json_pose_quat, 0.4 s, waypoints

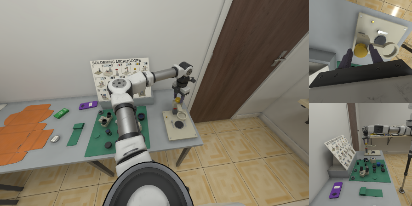R 748 -244 174, 0 0 -100, -89 -46 0, 49. Base. Camera 250 -11 671, 69 -9 -72, -13 -99 0
{"arm": {"position": [0.748, -0.244, 0.174], "rotation": [0.001, -0.854, 0.520, 0.001], "gripper": 0.049}, "base": [0.000, 0.000, 0.000]}

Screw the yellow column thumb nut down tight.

{"arm": {"rotation": [0.000, -0.996, 0.093, 0.001]}, "base": [0.000, 0.001, 0.000]}
